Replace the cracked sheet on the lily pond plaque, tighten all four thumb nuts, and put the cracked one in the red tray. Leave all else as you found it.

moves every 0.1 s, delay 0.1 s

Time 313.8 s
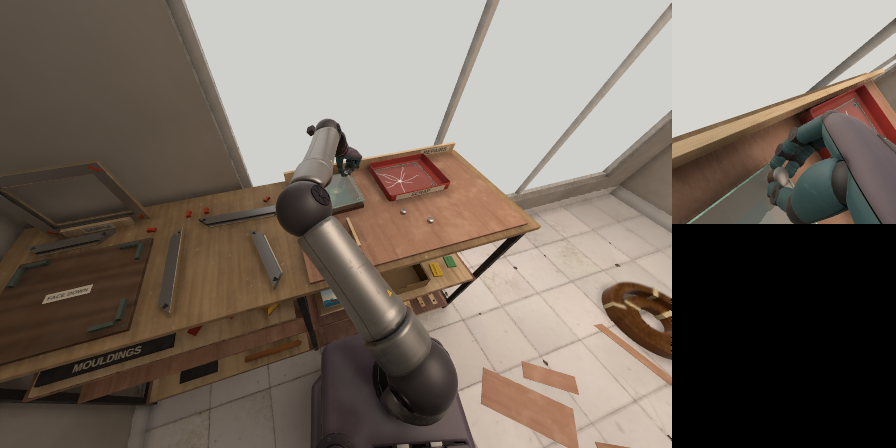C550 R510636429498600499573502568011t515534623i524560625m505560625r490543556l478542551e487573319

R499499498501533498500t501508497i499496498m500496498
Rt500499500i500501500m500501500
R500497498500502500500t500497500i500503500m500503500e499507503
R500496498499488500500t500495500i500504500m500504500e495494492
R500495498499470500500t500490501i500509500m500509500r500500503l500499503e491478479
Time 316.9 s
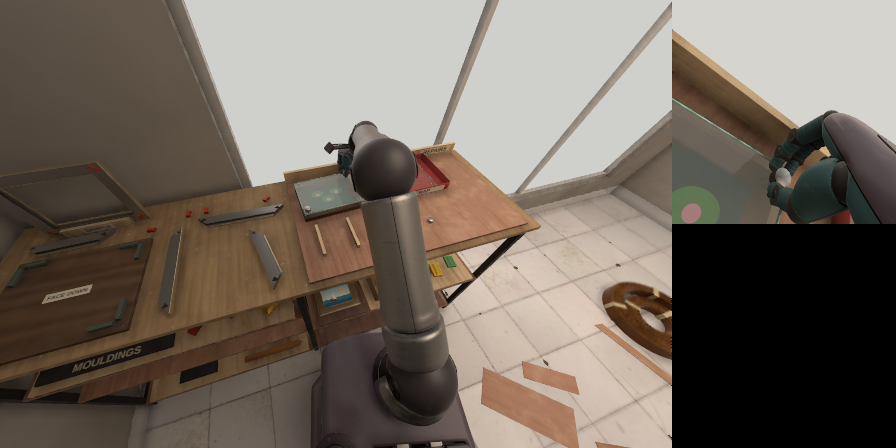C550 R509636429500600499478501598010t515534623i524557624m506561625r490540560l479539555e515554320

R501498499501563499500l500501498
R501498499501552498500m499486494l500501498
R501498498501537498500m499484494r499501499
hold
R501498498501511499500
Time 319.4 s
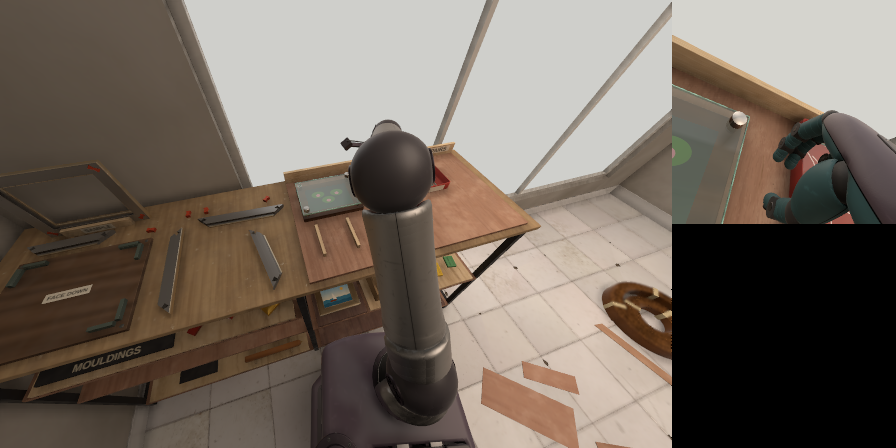C550 R530627412500600498491502600032t515523624i523570626m506571626r490540566l478540558e520542305

R554496456501443501500
R555497456501442501500e550505509
R555503457501443501500
R551516460500447501500
R543528466500456501500
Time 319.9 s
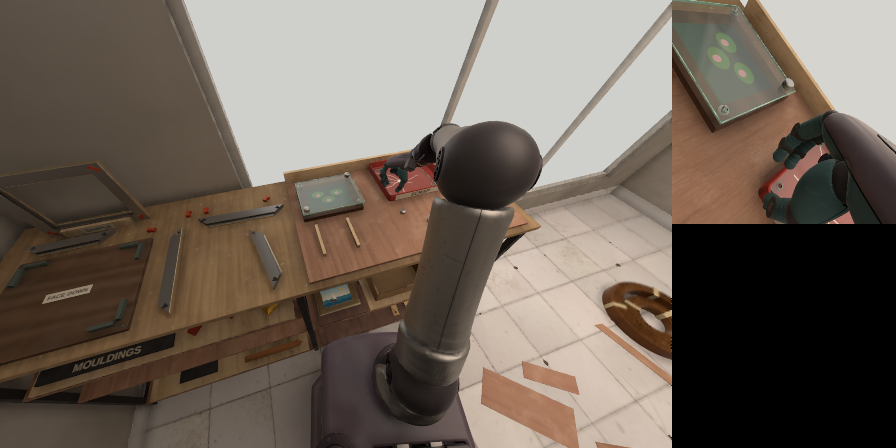C550 R550626396501600500426501567032t515523624i523570626m506571626r490540566l479539559e543540304

R529536477499471501500
R516535487
R506525494
hold
hold
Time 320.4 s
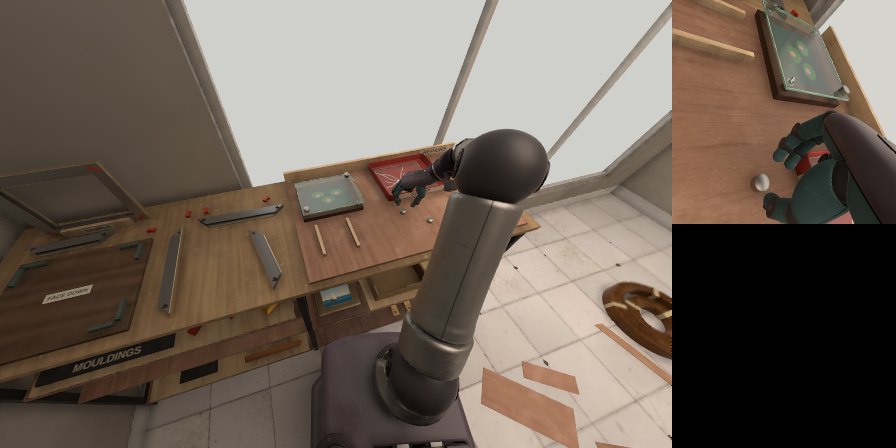C550 R560637388500600500406500534032t515523624i523570626m506571626r490540566l479539559e553546311

hold
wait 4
R499499499
hold
hold
hold
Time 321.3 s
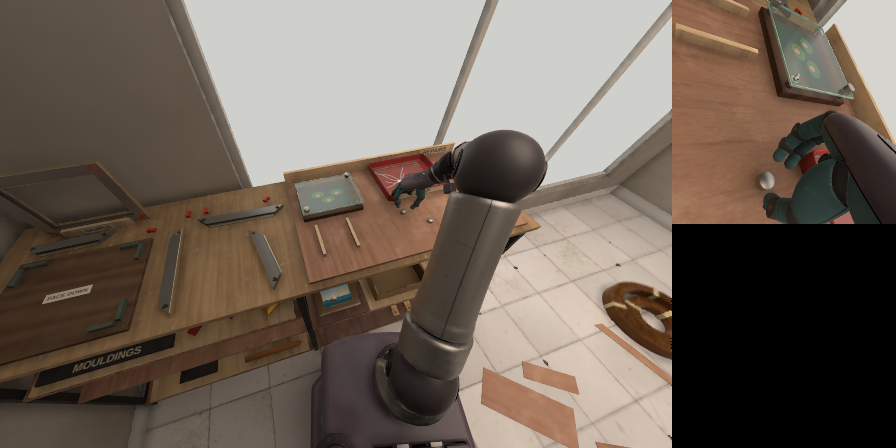C550 R561639388500600500406500534032t515523624i523570626m506571626r490540566l479539559e553546312

R500505499
R500511499500499501500i500499500m500499500
R500516499t501506499i500496499m500496499r500500499
R500518499t500503500i500497500m500497500r500499500
R499515499500500500500t501508499i500496499m500496499r500500499
R499512499t500502500i500497500m500496500r500500501
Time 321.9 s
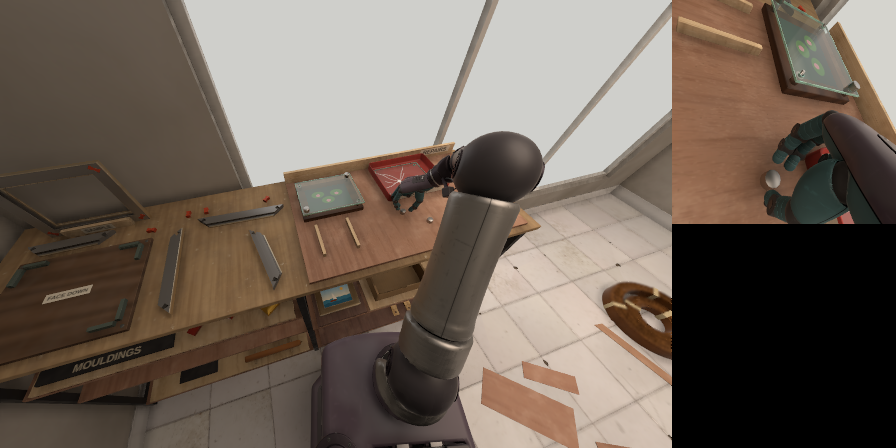C550 R560643387500600500406500533026t515527624i523567625m506568625r490540566l479539559e554548314

Rt500502500i500496500m500495500
Rt500501501
Ri500496500m500496500
Rt500503500i500496500
Rt500501500i501500500m500499500
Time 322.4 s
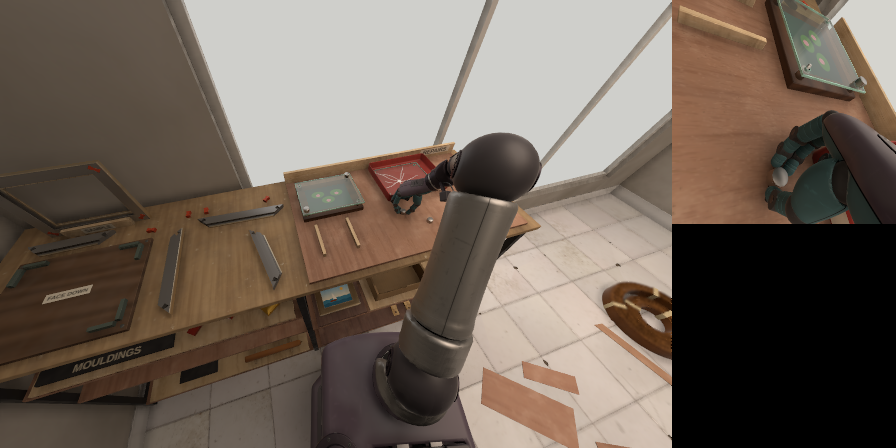C550 R560646388500600500406500533017t515530624i523562625m506562625r490540566l479540559e554549315

R500499499t501511497i499496499m500495498r500500498l500500499
R500495499t502521493i498491497m500491496r500500497l500500497
R500488499t503527489i498487495m499487494l501500497
R500475499t502525490r500500497
R498464500i498486495m499487494r500500497l501501498
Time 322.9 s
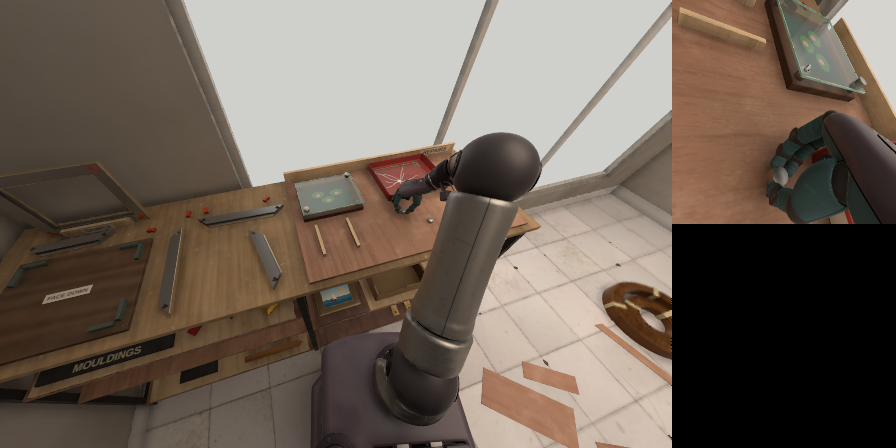C550 R560645387500600500406500533011t516534623i523561625m506560625r490540564l479540557e554548314

R486455504500499500500m500489495r500500497l500500498
R470452508500498500500r500500497l500500498
R451461514500497500500r500500497l500500498e477492494
R437473518500496500500t502522491i497487495m500490495l500501498e474496500
R428486520500495500500t501520492i497488495r500501497l500501498
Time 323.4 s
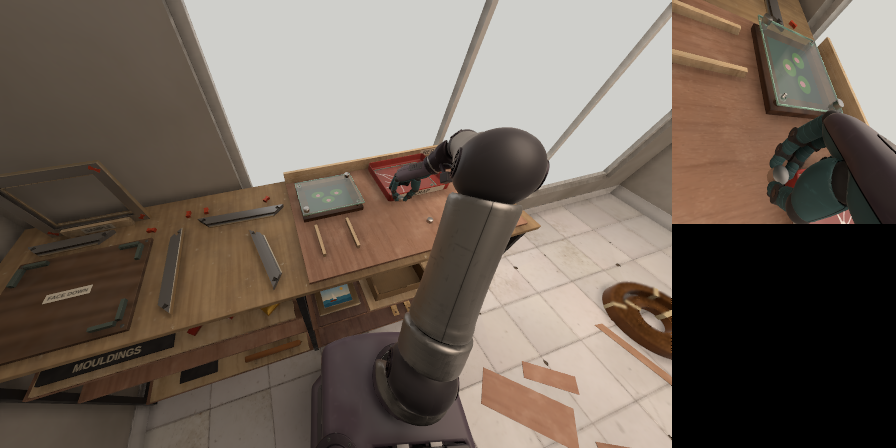C550 R553630390500600500405500532009t516535623i524560625m506558624r490540560l479540554e550544310

R424494522500495500500t501519493i498488496m500491496l500501498
R422498522500495500500t501518493m500492496
R422499522500495500500t501519493r499501499l500501499
R422499522501495501500t501518494i498489496
R421499521501495501500t501517494r499502499
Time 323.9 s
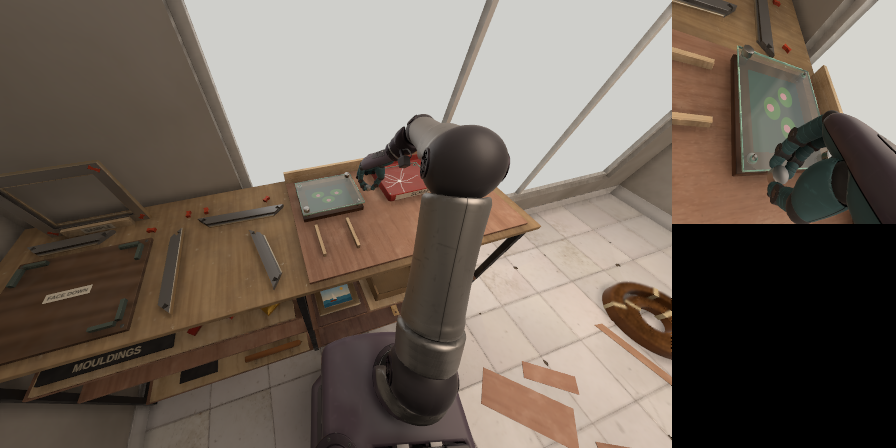C550 R525627398500600499403501526010t515535623i524560625m506558624r490541557l478541551e541545313

R422499522501495501500t501515495i497490497m500493497
R421499521500494500500t502515495i497491497e468521523
R422499522500495500500t502514495m500494497
R422499522500495500500i498491497
R422499522501495500500
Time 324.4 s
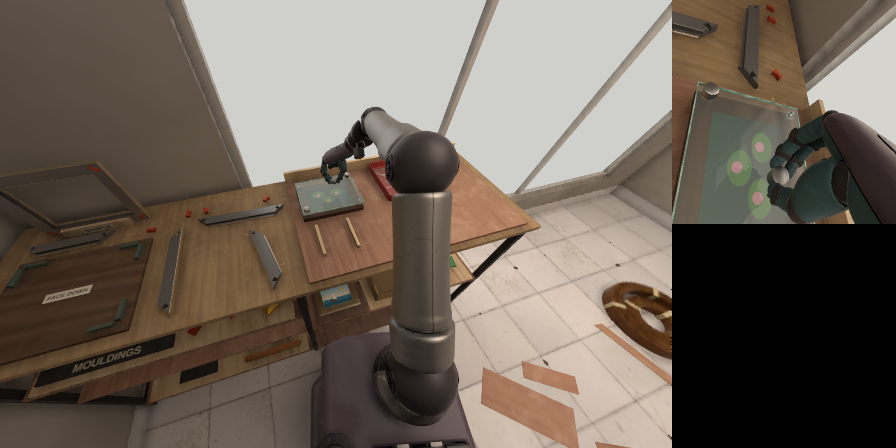C550 R495627407500600499402500519010t515534624i523560625m506558624r490543556l478542551e530552321

R425500521501495501500t502518494i498489496m500492497
R439505516501496501500t502521492i498488495m500491496
R457510511501497501500t503522492i498487495
R477509505t503521492i498488495
R490506502
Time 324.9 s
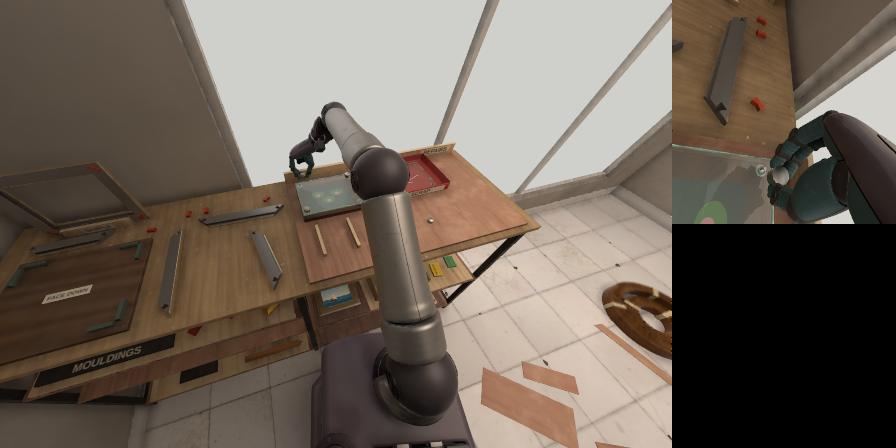C550 R469628415500600500401500513010t515534624i524560625m507558625r490543556l478542551e519564330

Rt503520493i498489496m499491496
Rt503519493m499492496
Rt502518493
R501499499t502517494i497490496
Rt502516494m500493497
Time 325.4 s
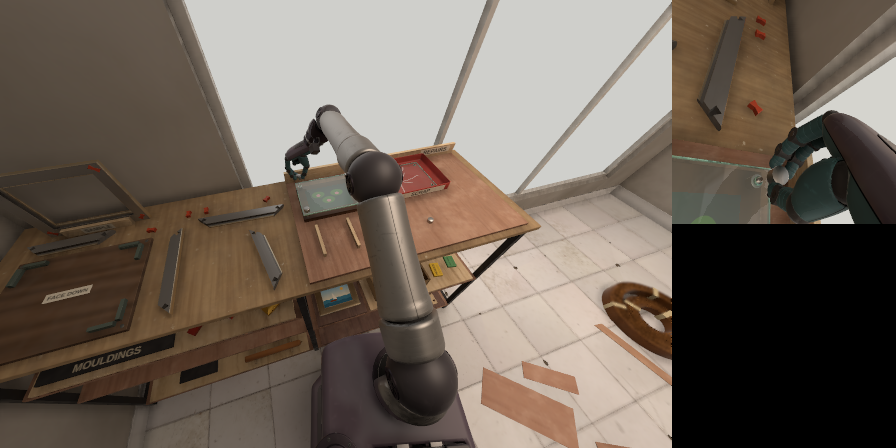C550 R466630416500600500401500512010t515534624i524560625m506558624r490543556l478542551e518566331

hold
R502498499t503518494i498489496m500492497
Rt503522492i498487496m500491496
Rt503524491i498487495m500490495
Rt502522491
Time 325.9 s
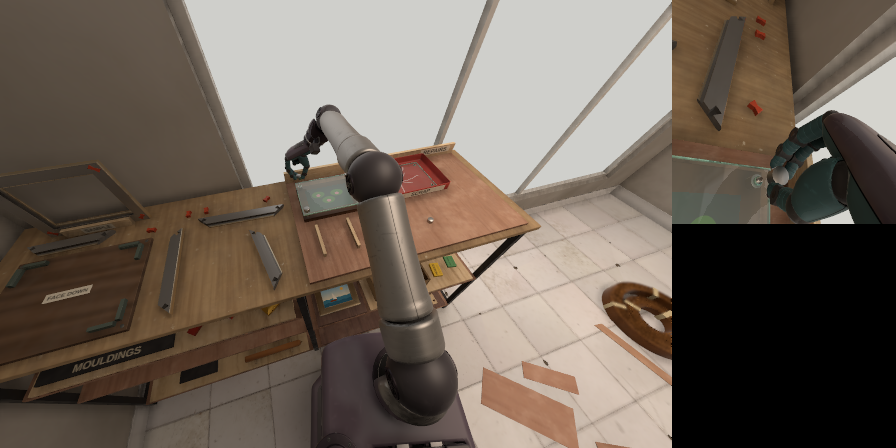C550 R467630416500600500401500512010t515534624i523560625m506558624r490543556l478542551e518566331

Rt502519493i498488495m499492496
Rt502517494i498490497m499493497
Rt502516494i498490496
Rm500494497
R502501497t501514495i498490496
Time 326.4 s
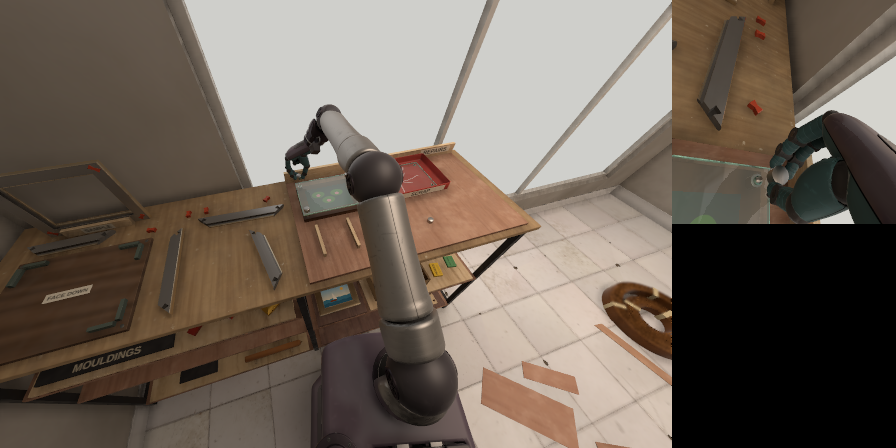C550 R467630416500600500401500512010t515534624i524560625m506558624r490543556l478542551e518566331

R501504496t502516495
R501507494t502521492i498488495m500492496
R501509494t503523491i497487495m500491496
R501509495t503524491i497486495m500490496
R501508496
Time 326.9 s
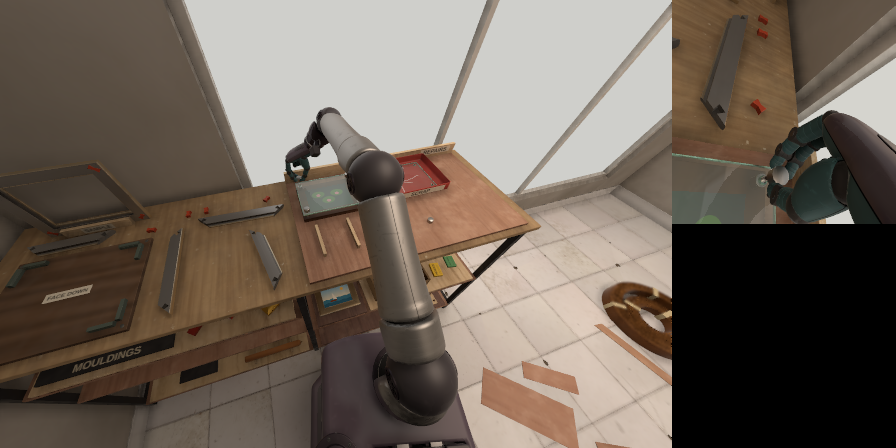C550 R467632415500600500401500512010t515534624i524560624m506558624r490543556l478542551e518565331

R501507498500498500500
R501505498500494500500t502520493i498488496m499491496
R501505499500488500500t501516494i498489496m499493496
R501504499500483500500t501513496i499491497m500494498
R501503500500478500500t501511496i499492497m500495498
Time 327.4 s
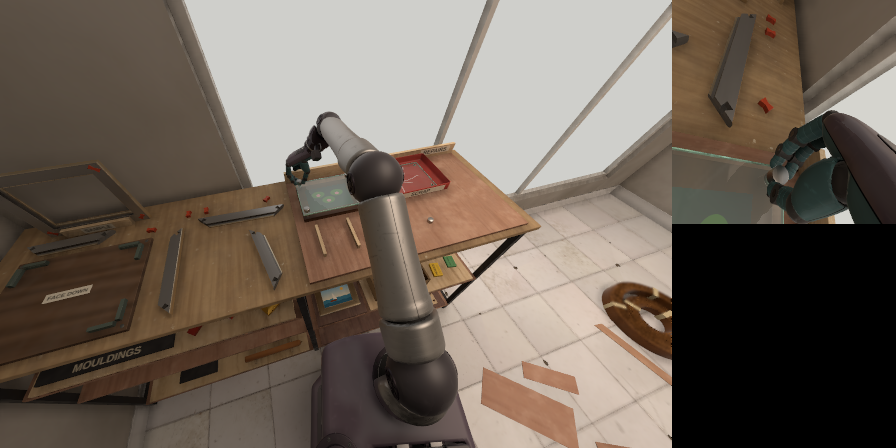C550 R467634414500600500400500507010t515534624i524560625m506558625r490543556l478542551e518567332

R501502500500475500500t501510497i498491497m500496498
R501501499500478500500t501509497i498493498m500496498
R502500499t501512497i498492498m500495498
Rt501516495i498489496m500493497
Rt501517494
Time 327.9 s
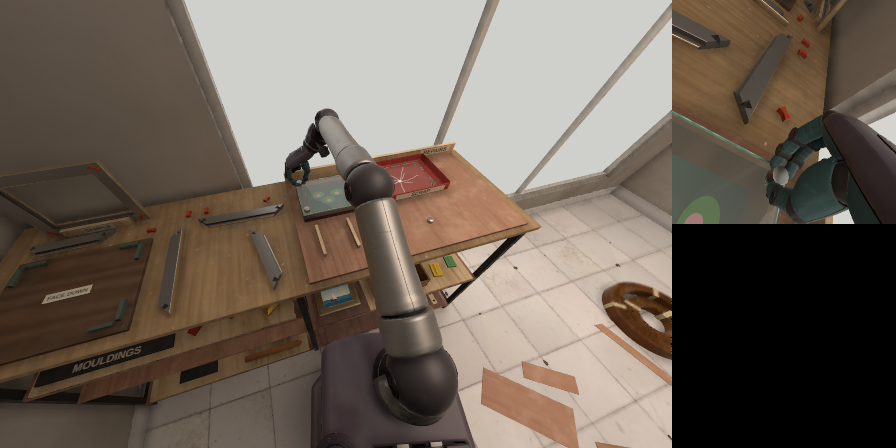C550 R466636414500600500402500480011t516533624i524560625m506558625r490543556l478542551e518578339

Rt500514495i498491496m500494497
Rt500512496i498492497m500495498
Rt500511497i498491497
R501499499500504500500t500514495i498489496m500494497
R502499498500512500500t500515495m500493497
R501499498500526500500t500514495e500462479
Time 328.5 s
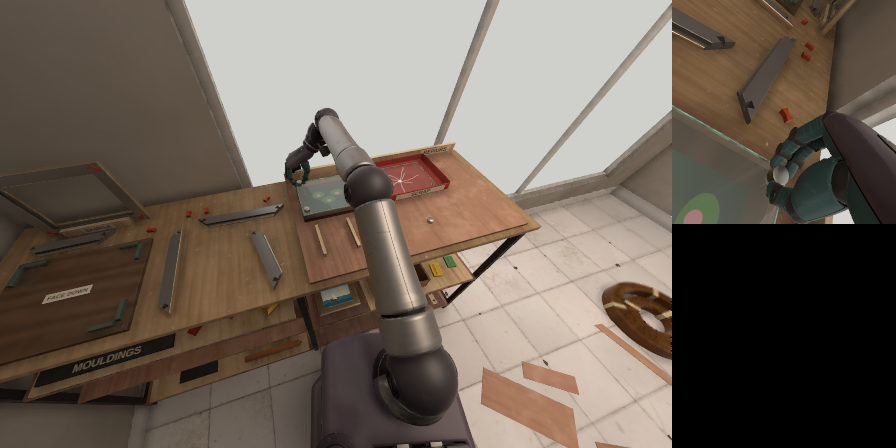C550 R467636414500600500402500478010t516534624i524561625m506558625r490543556l478542551e518579339

R501499498500542500500t501515495
R501499498500556500500
R502499498500566500500
R502499497501570500500
R502500497501572499500e454467444
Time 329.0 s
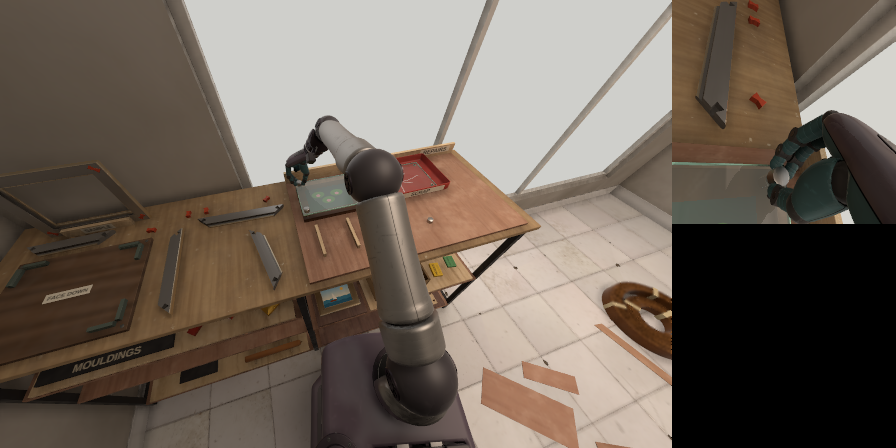C550 R466636414500600499405501531010t514533624i524559624m506558625r490543556l478542551e516561327

R502500497501572499500i498491497m500494497
R502500497501571500500
R501500498501569500500
R501499498501569499500t504515495i498490497m500492497e412540459
R500498498501570499500t503516494i498488496
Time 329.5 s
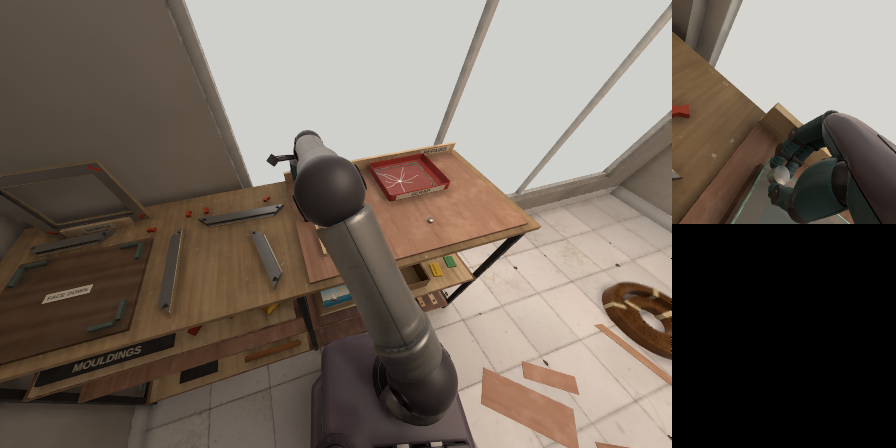C550 R467636414499600498468502595010t514535624i524560625m506559625r490543556l478542551e495554308

R499498499501572498500
R498498499501573498500i498489496
R498498499501571497500t501515495m500494498
R498498499501568497500i498492497m500495498
R498499498501560497500t503515496
